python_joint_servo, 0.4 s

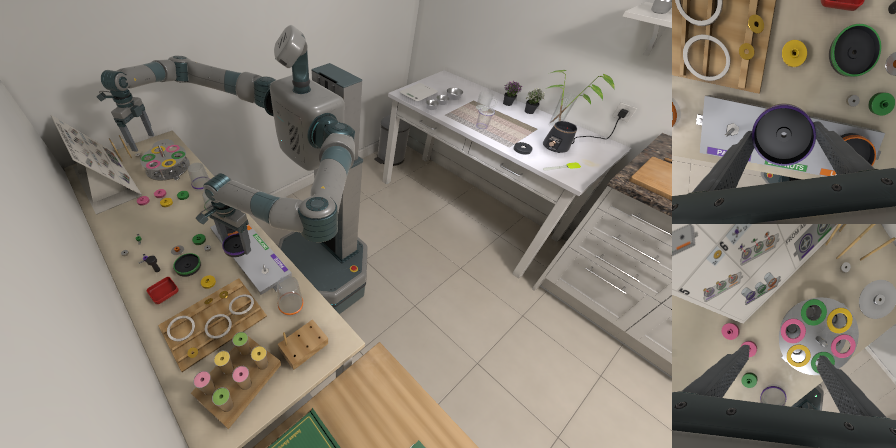R joints 99 64 -84 96 -84 104 -95, 582 -457 208, 0 0 -100, -78 -62 0, 108. L joints 98 47 -98 119 -87 85 -88, 526 223 105, 1 0 -100, 34 -94 1, 92. Torso joints 683. Base. Camera 763 1060 1048, -44 -53 -72, -77 63 0
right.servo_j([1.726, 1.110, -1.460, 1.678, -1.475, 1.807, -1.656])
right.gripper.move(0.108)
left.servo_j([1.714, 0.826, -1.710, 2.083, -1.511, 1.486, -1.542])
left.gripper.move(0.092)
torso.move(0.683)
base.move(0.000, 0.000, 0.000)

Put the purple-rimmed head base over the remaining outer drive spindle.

right.servo_j([1.727, 1.108, -1.461, 1.675, -1.475, 1.808, -1.658])
left.servo_j([1.698, 1.085, -1.722, 2.183, -1.548, 1.504, -1.696])
left.gripper.move(0.082)
